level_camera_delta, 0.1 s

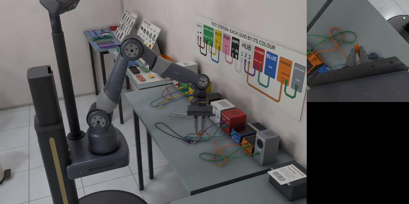R 173 753 1193, -5 90 -42, -99 1 14, 15. Base. Camera 1638, -2 45 89, 100 4 0

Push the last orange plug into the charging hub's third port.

R505500518500471500485 B500500500
